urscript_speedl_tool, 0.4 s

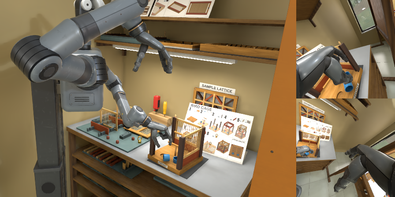R 21 147 875, 0 100 0, 98 0 21, 96, tips 17 -13 122, 29 106 123, 6 107 125, -18 107 121. L 119 593 1152, 32 93 -17, -94 34 5, 29, tips 16 -15 123, 26 -78 125, 6 -44 75, -13 -41 66. Camera 1588, 2 29 96, 100 -6 0

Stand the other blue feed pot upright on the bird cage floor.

speedl(in_tool([0.000, 0.000, 0.000, 0.00, 0.00, 0.00]), a=5) # right
rq_move(0) # right
set_thumb([0.000, 0.000, 0.000]) # right
set_index([0.000, 0.000, 0.000]) # right
set_middle([0.000, 0.000, 0.000]) # right
set_ring([0.000, 0.000, 0.000]) # right
speedl(in_tool([-0.009, 0.013, 0.019, -0.02, -0.07, -0.66]), a=5) # left
rq_move(178) # left
set_thumb([0.000, 0.000, 0.000]) # left
set_index([0.000, 0.000, 0.000]) # left
set_middle([0.000, 0.000, 0.000]) # left
set_ring([0.000, 0.000, 0.000]) # left
